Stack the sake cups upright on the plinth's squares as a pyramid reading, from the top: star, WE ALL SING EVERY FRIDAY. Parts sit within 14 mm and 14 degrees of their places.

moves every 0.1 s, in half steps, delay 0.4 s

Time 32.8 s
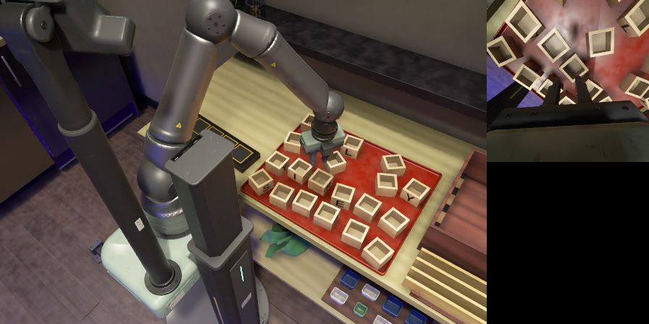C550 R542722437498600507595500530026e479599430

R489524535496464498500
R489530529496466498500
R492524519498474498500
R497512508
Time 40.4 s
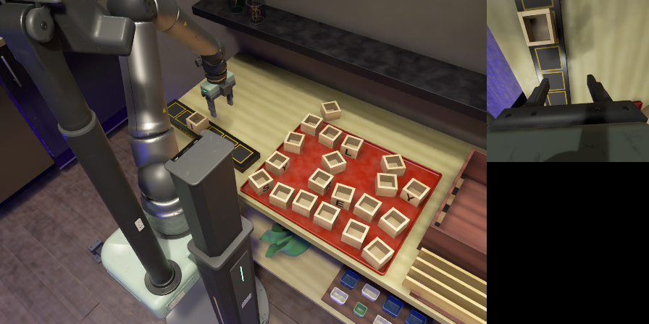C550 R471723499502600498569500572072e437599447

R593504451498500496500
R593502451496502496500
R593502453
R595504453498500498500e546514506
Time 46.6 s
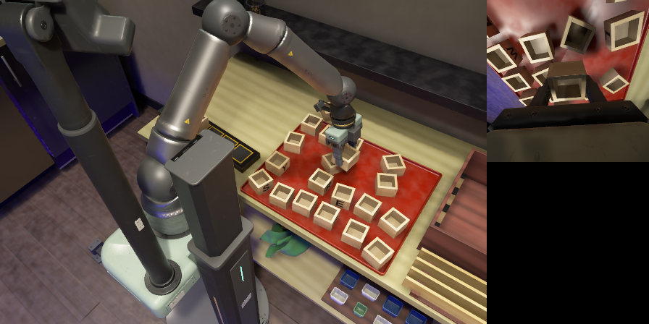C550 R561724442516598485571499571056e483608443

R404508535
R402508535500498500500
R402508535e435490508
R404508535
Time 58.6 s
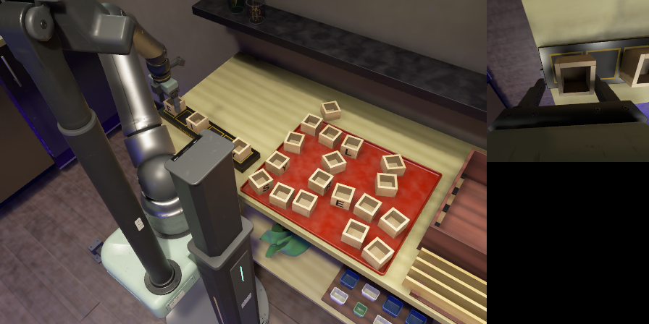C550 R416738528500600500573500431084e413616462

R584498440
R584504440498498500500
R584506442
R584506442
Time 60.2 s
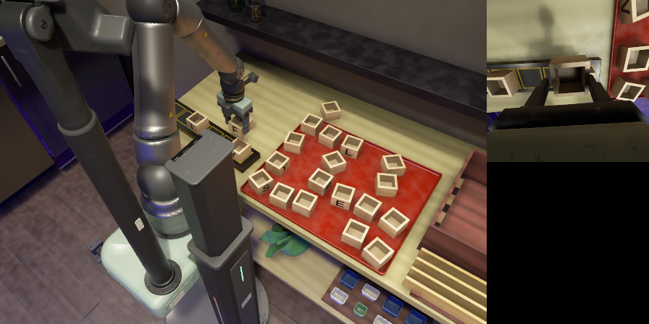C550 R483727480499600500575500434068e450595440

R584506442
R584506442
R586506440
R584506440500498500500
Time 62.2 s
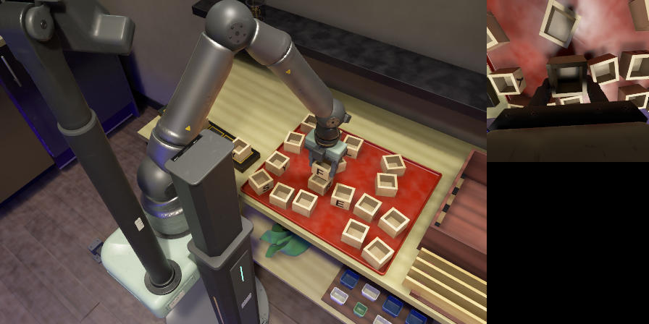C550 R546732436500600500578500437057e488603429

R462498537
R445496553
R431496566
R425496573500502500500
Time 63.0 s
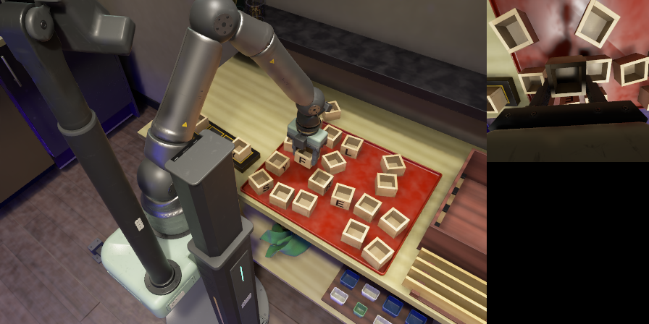C550 R532731450500600500578500437057e480601434

R425496573
R425496571
R423496571502502500500
R421496569
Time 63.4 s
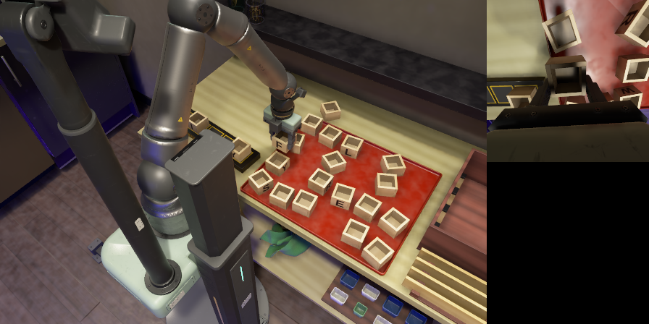C550 R515730466500600500577500436057e469599439

R417496564
R416496562
R414496558500502502500
R412494556
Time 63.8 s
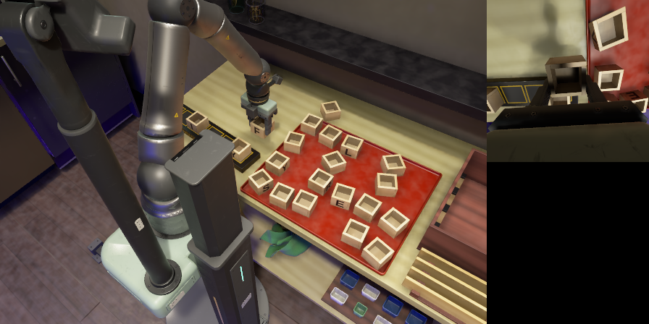C550 R498729483500600500576500435057e458599444

R408494553
R409496551
R409496547500502500500
R407496547
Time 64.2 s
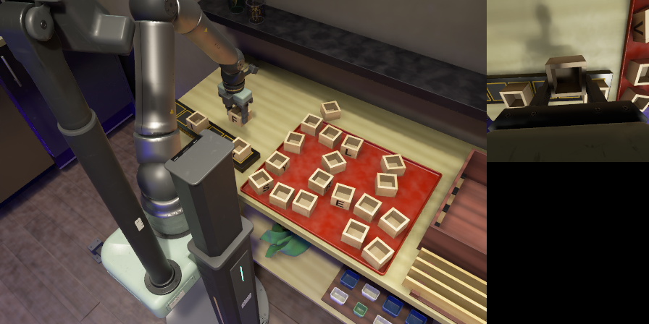C550 R479728496499600500575500434057e447599448

R405496545
R405496545502502500500
R407496547
R407500547
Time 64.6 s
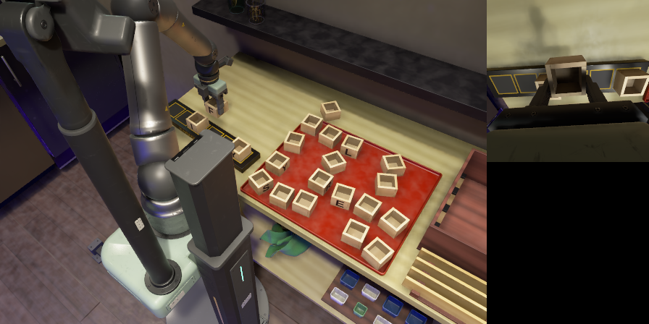C550 R458727507500600500574500433057e436601450

R407508545
R411520544500502500500
R422532539
R445540527
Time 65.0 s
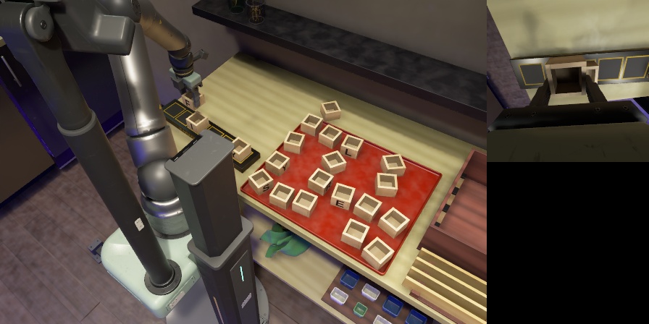C550 R437726518500600500574500433057e426604453

R470542515
R489526507
hold
hold
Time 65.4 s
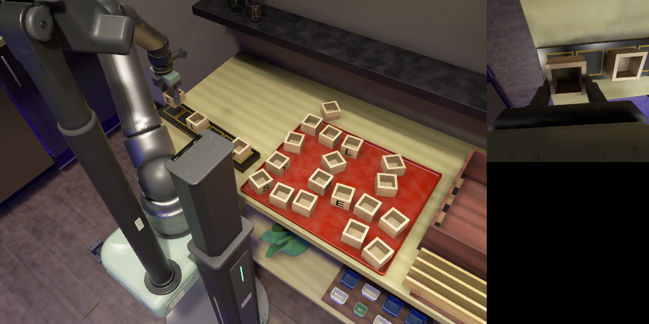C550 R419731527500600500573500432057e415611458

hold
hold
R500516498500502500500
R500532498498502500500
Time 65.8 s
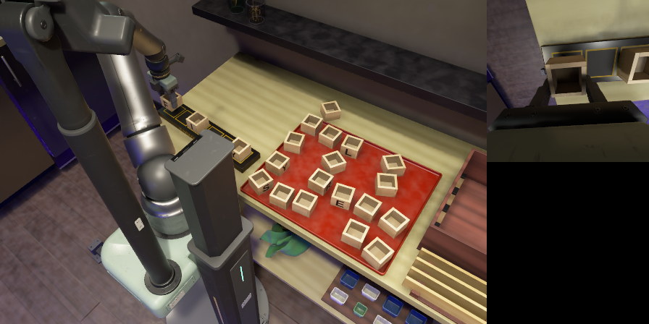C550 R416736528500600500573500432057e413616461

R500532500
R500520500
R500510500
R500504500500500500521
R498502500
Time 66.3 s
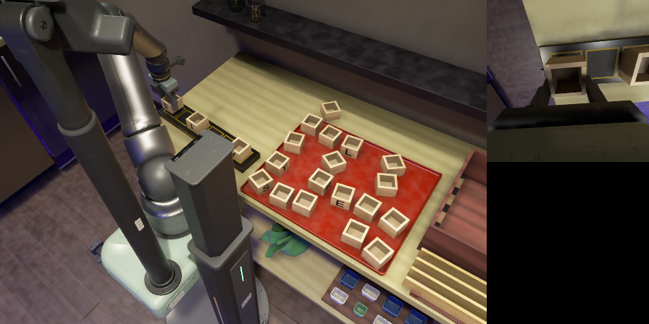C550 R416739528500600500573500431057e413617463

hold
hold
hold
hold
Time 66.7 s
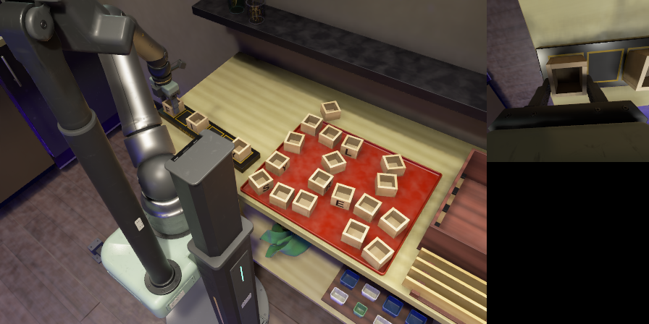C550 R416742528500600500572500431074e413619465

R496500504
R493500507
R491500509
R493500507
R496502504
R500504500
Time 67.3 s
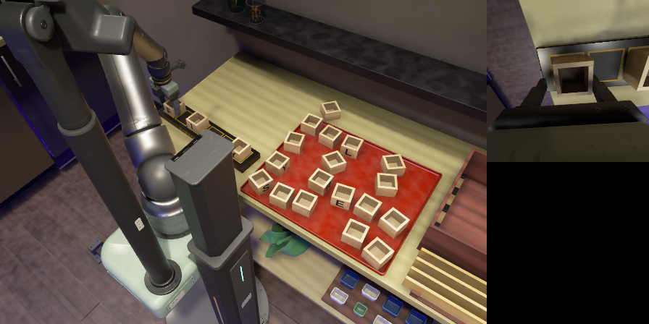C550 R416742528500600500573500431078e412619465

R502508500
R502510498
R502512498
R504514498
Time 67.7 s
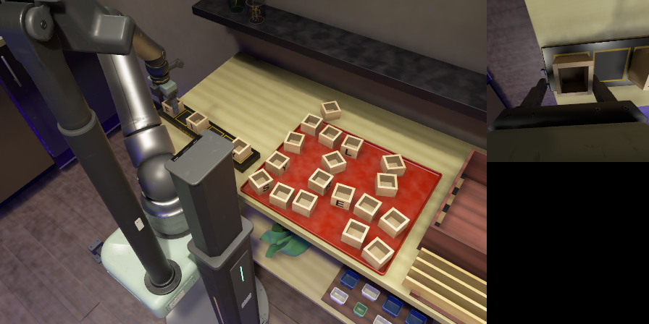C550 R414743529500600499572500431078e411620465

R507504495
R509502489
R507500493
hold
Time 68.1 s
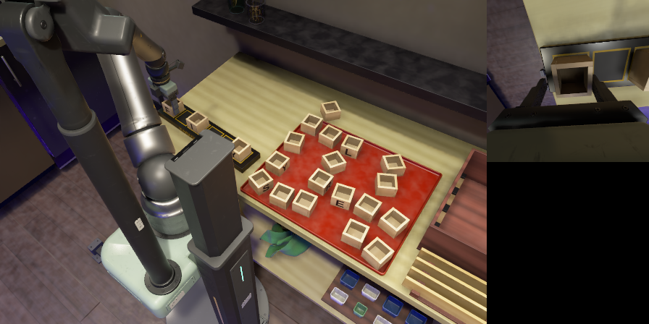C550 R414744529500600499573499431078e411621466

hold
hold
R500474500
R500444500
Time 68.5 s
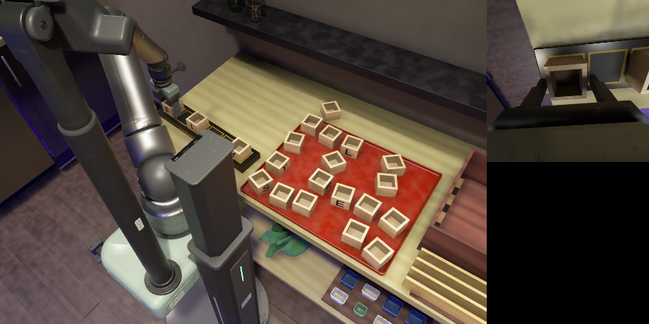C550 R416745528500600499572500431078e412621466

R507420495
R515410489500500500500
R539418472500498500500
R563438456500498500490
R580462445
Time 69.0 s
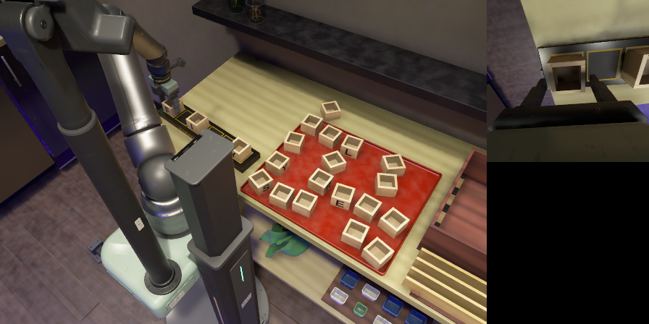C550 R416739528500600500573500431078e413617463

R584482440500498500500
R586496440
R588502440
R588506440
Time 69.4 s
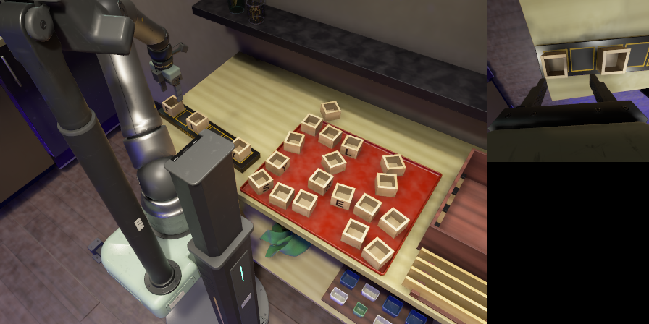C550 R424721522500600500573500432067e418605452

R586506438498498500500
R586506438
R586506440500498498500
R586506438
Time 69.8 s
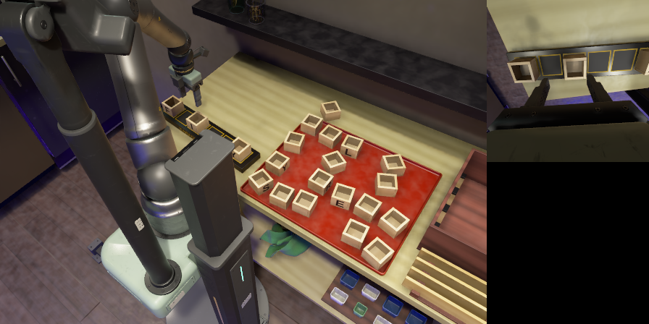C550 R444719508499600501574501433068e428598445

R586506438500498500500
R588506440
R588506440
R586506438
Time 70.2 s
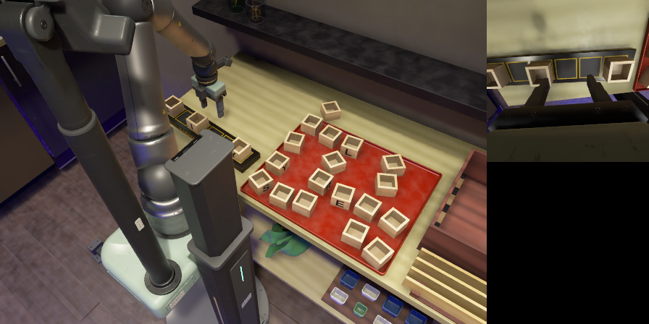C550 R463721495500600500575500434068e437594440

R586506440500498498500
R586506440
R586508440498498500500
R588508438
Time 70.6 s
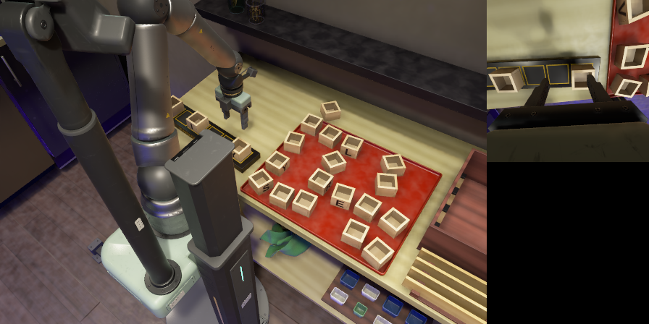C550 R483722481499600500575501434068e447593437

R586506440500498500500
R586504440
R588506440
R586508438
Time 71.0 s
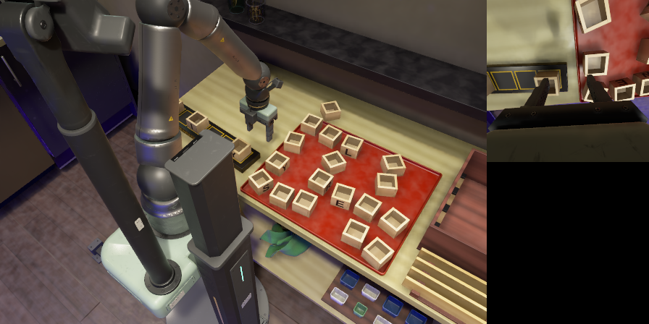C550 R502723467500600500576500435068e457593435

R586510438500498498500
R584512442
R578518445
R560524458500498500500
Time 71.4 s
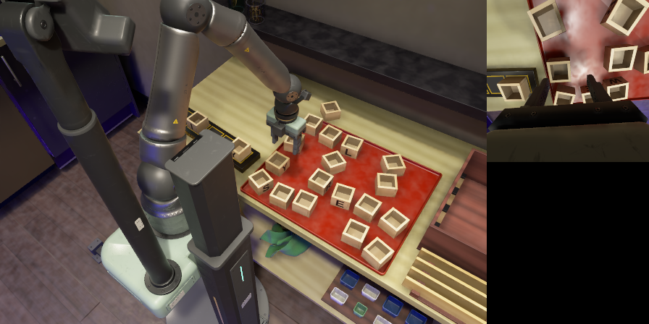C550 R522725454499600500577501436068e468596434

R541526474
R519518488
R504506496
R500500500
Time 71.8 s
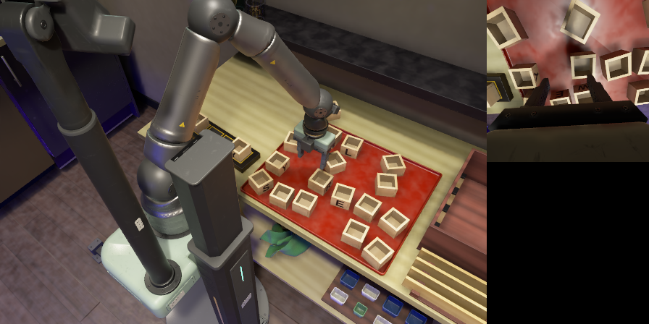C550 R540728440500600501578500437068e481601432

hold
R500506500
R500534498498500500500
R500564498498502500500
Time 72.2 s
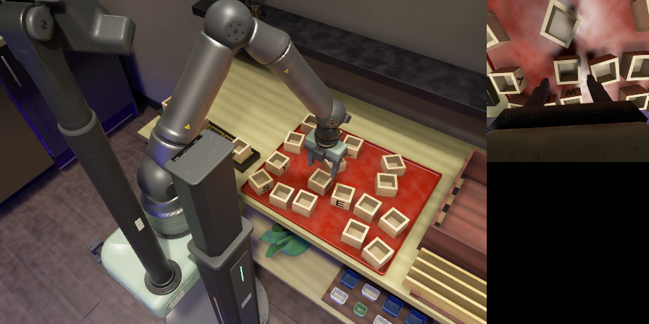C550 R546732437500600501578501438068e487604432

R502568500
R500552500
R500532500
R500518502
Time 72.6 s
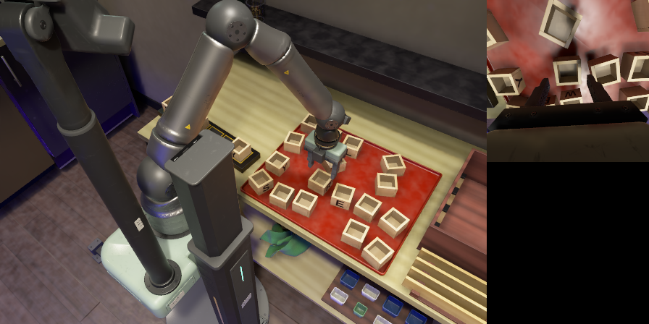C550 R546735436500600500578500438068e489606433

hold
hold
R500500498500500498460
R500500498500500500460
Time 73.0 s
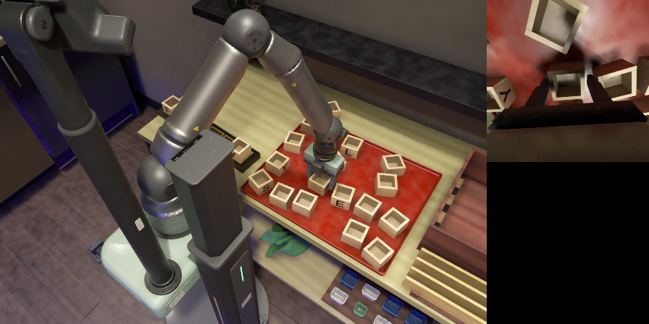C550 R546747436500600500578500437068e496612435

R500500500500500500460
R500500500500500500490
R500496500500500500490
R500474500500504500490
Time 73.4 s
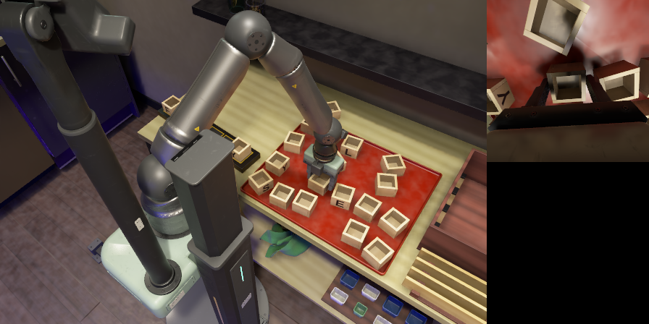C550 R546748436500600500578500437056e497613435

R496448504500512500500
R478434516500520500500
R457434530498528500500
R435450544498532500500
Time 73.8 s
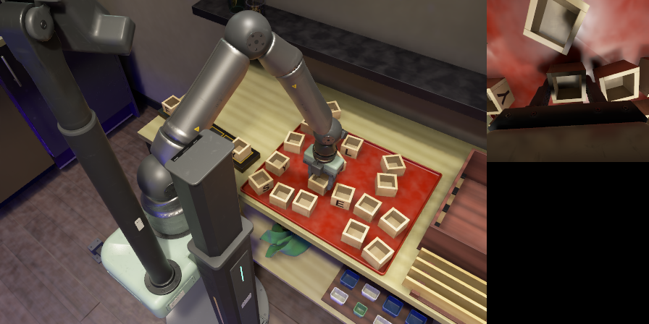C550 R546747436500600500578500437056e497612435

R420470557500534502500
R416484560500534502500
R414490560500532500500
R414494560500532500500
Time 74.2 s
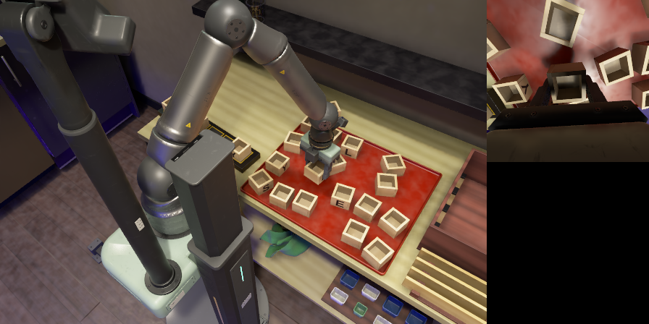C550 R541734440501600500567499426056e485604436

R416494562500534500500
R416494562500534500500
R414496560500532502500
R414496560500532502500
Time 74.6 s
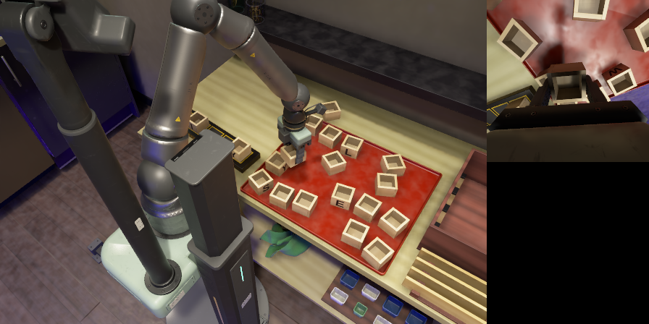C550 R523729453500600499546499411056e468599440

R414496562500534500500
R414494562502534500500
R416494560502532500500
R416496560500532500500
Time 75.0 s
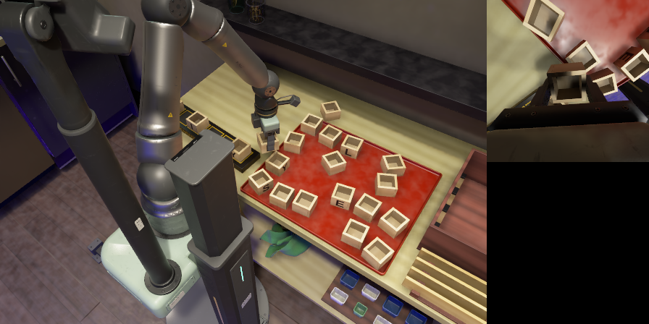C550 R503728467500600499522499402056e453597444

R414496562500534500500
R414496562500534500500
R414494562500534502500
R416496562500532500500
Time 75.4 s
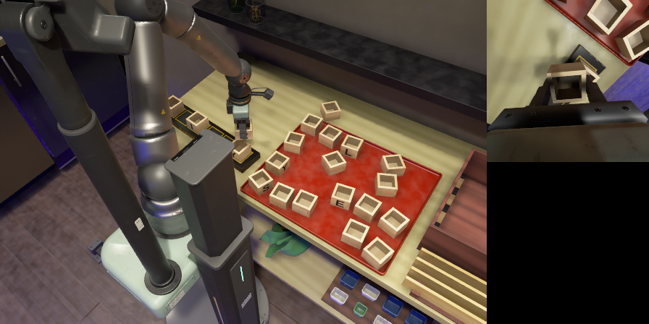C550 R484727480500600500497500400056e439598446

R414496562502532500500
R414496560502534500500
R416498560500534500500
R416502560500532500500
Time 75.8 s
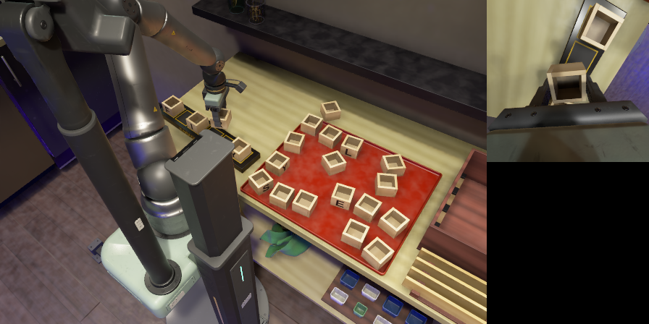C550 R465726494500600499471499404056e424601448

R422508557502530500500
R439516544502526500500
R459522530500518502500
R481516514500510502500
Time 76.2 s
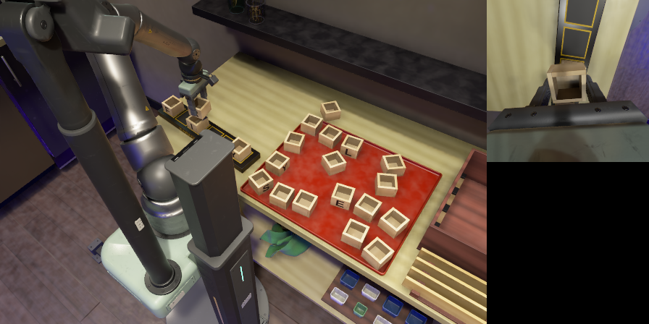C550 R446725508500600499448499415056e410607450

R496504504
hold
hold
R502530500
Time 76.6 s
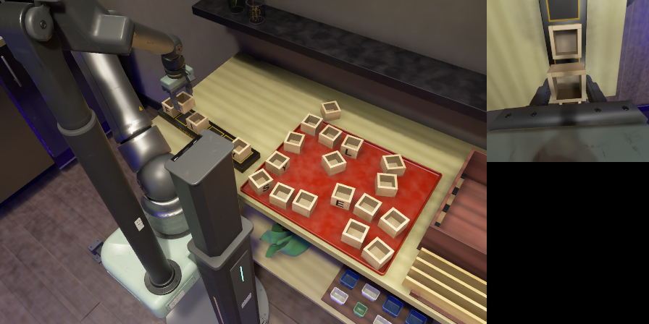C550 R432728518500600499432499426056e401614454

R502556500502498498500
R500556502
R500542500
R500530500
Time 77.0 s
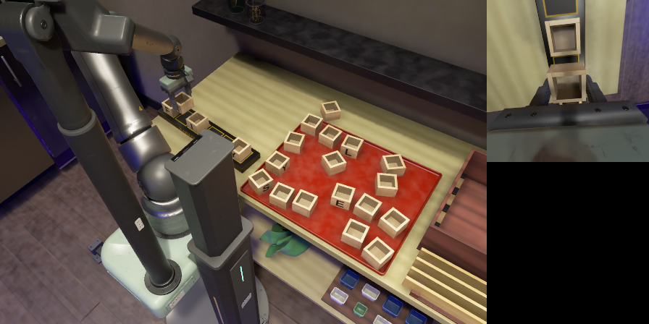C550 R431729518499600499431499427056e401614454

R500520500
R500510500
R500504502500500500527
hold
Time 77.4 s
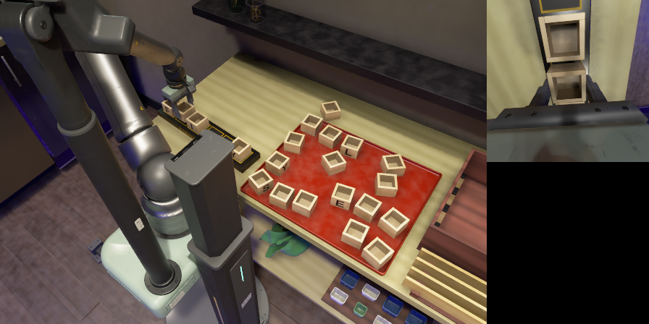C550 R431740518500600500432500427056e401620459

hold
hold
R500496500
R500474500
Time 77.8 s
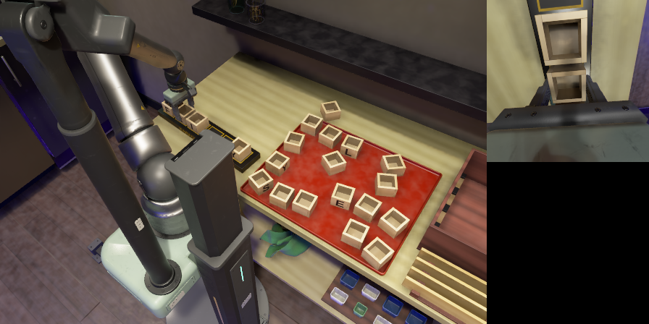C550 R431743518500600500432500427056e401621461

R506448497
R529436487502490502500
R557440475504480504500
R580458464504472504500
